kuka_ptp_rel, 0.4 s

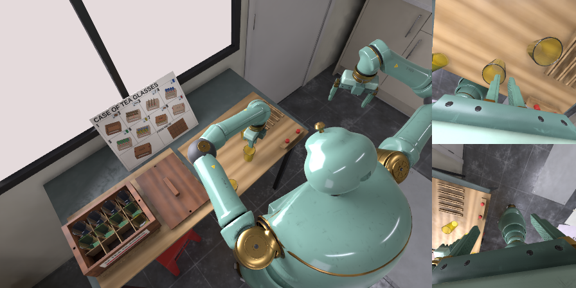R joints 140 78 -97 122 -124 147 -143, 341 -362 316, 1 0 -100, -74 -67 -1, 110. L joints 105 4 -102 85 130 -100 136, 459 -30 116, -3 6 -100, 43 -90 -6, 18. Torso joints 302. Base. Camera 7 353 1066, 48 -22 -85, -48 -87 -5

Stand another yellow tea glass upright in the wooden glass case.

R: PTP_REL {A1 -0.02, A2 0.04, A3 -0.05, A4 -0.07, A5 -0.05, A6 -0.02, A7 -0.10}
L: PTP_REL {A1 -1.07, A2 -0.26, A3 -0.42, A4 -0.18, A5 -1.31, A6 0.79, A7 -0.14}
SET_base({forward 0.1, left -0.3, turn_left -0.03})
